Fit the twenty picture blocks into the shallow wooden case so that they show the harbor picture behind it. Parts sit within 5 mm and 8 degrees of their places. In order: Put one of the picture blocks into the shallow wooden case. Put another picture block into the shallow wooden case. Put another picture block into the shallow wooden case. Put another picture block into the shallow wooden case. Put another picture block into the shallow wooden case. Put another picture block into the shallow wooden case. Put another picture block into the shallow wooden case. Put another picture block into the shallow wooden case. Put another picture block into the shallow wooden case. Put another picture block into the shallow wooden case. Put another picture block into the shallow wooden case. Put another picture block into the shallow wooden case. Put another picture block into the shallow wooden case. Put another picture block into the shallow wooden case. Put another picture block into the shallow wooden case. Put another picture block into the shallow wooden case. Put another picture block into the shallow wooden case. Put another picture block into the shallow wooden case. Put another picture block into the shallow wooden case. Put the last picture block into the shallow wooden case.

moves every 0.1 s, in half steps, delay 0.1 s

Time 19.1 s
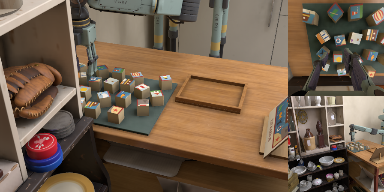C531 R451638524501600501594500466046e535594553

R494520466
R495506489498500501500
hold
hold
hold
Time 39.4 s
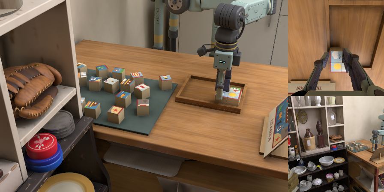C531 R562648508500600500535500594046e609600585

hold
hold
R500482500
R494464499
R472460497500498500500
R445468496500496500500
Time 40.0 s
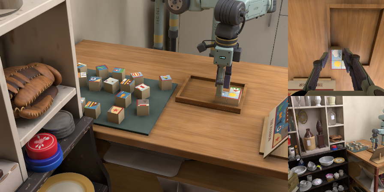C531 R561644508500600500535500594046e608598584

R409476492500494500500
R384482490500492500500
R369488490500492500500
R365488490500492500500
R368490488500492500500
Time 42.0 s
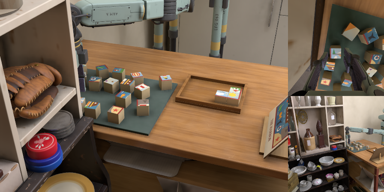C531 R447643499500600501511499599046e516595556

hold
hold
hold
hold
R502518499
R502534499
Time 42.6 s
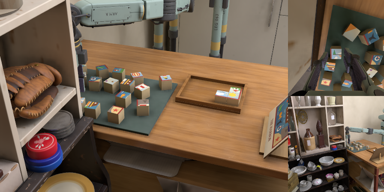C531 R447643499500600500511500599046e516595556

R502534499
R500516500500500500486
hold
R498500501
hold
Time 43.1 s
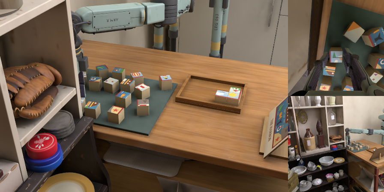C531 R447648499500600500511500599041e517597555

hold
hold
hold
hold
R500478500
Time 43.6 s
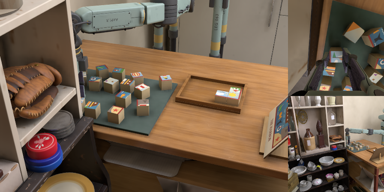C531 R447648499500600500511500599037e517597555

R500454500
R506436501
R517434503500502500500
R549454506500504500500
R586476511500506500500
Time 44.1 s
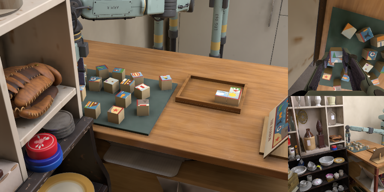C531 R449636499500600500512500599037e516592556

R616490513500508500500
R627492515503508501500
R634494518503510501500
R634498518502510499500
R635498517502510499500
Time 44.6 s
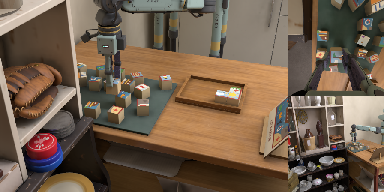C531 R479633503499600499520501598037e548588555

R631500517503508498500
R632504516502508499500
R634506518502510499500
R636508518502510499500
R632508516502508499500
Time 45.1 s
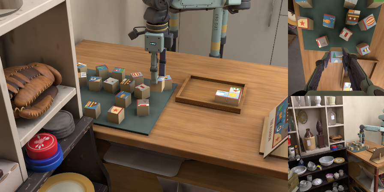C531 R513633507500600499528501596037e579588564

R635512517502508499500
R631512517502508499500
R620512515502508499500
R599510512
R565508508500502500500
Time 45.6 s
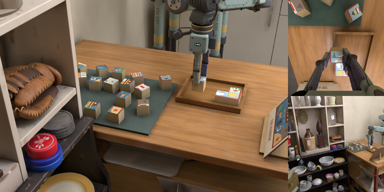C531 R546636511500600500534500594037e601592579

R535504506
R513500501
hold
hold
R500500500
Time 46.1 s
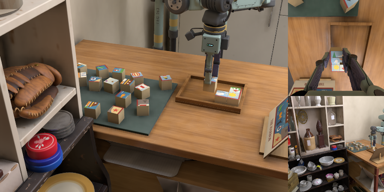C531 R553637512500600500535500594037e606593583

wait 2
R500522500
R500542500e505528497
R502550499
R502542499
R502530496
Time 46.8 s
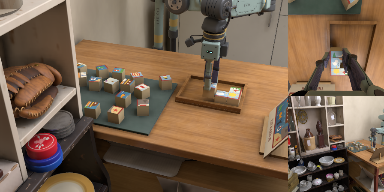C531 R553643512500600500535500594037e607597583

R501518494
R501510494
R502504499500500500510
R500502500500500500509
hold
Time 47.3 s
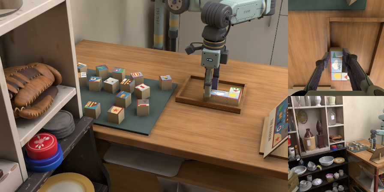C531 R553648511500600500535500594037e607600583

hold
hold
hold
hold
hold
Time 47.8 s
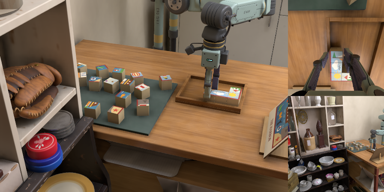C531 R553648511500600500535500594046e608600583

hold
R500482500
R497464502
R478458510500494500500
R453464523500484500500
R423472536502474499500
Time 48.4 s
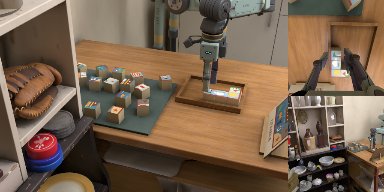C531 R550642513500600500532500595046e607597583

R405478545502468499500
R394484550500464500500
R394490553500462500500
R394498553501462502500
R392506551501462502500
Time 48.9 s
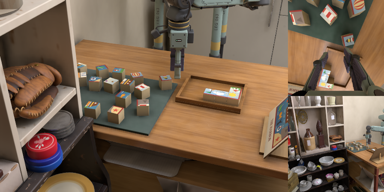C531 R525637525501600500502500600046e599590577

R391512552501464502500
R392518551500466500500
R404522546501472502500
R416520540501480502500
R444514527499488503500
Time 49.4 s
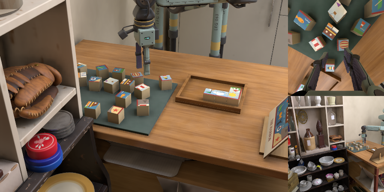C531 R499641538500600500473500596046e585585568

R469508515
hold
hold
R500500500
hold
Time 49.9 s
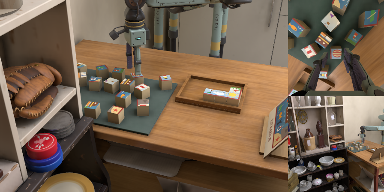C531 R493643541500600500470500595046e580584566

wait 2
R502518499
R502534499
R502532499
R501516497500500500486
R499504498
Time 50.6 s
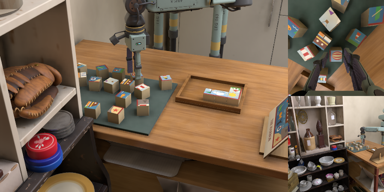C531 R493647541500600500470500595046e580587565

hold
hold
hold
hold
hold
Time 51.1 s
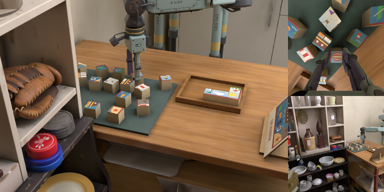C531 R493648540500600500470500595037e580587565

R498478501
R500454500
R505434497499502498500
R516434492502506499500
R548450475500520500500
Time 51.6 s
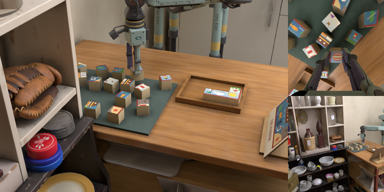C531 R493640540500600500470500596037e580583566

R585474459500536500500
R613488446500548500500
R627494439500554500500
R630504439499554498500
R627512439501550497500
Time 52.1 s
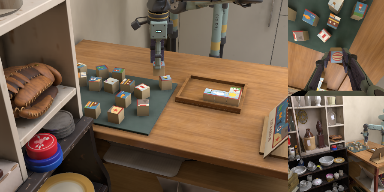C531 R515633530499600500503500600037e593587573

R620518443501542497500e545518535
R600520452499530498500e532496534
R569514467499518498500e520492523
R537506480
R514504493
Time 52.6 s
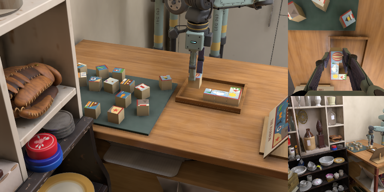C531 R541636517500600500533500594037e603591581

R503502498
hold
hold
hold
R500522500
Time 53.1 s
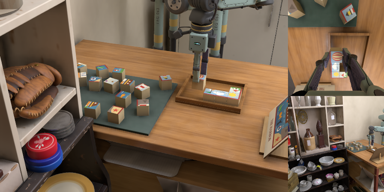C531 R544637516500600500535500594037e604591581

R500542500498500501500
R502552499
R502542499
R502528496
R501520494
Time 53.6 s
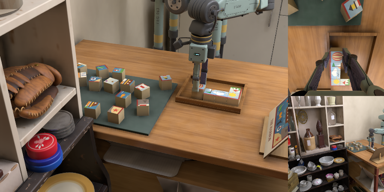C531 R544646515500600500535500594037e605595582

R499510496
R499506498500500500510
R500502500500500500509
hold
hold
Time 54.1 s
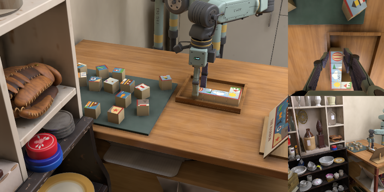C531 R544649515500600500535500594046e605597581

hold
hold
R500480500
R495464503500498500500
R478456517500484500500
R455462534500466500500
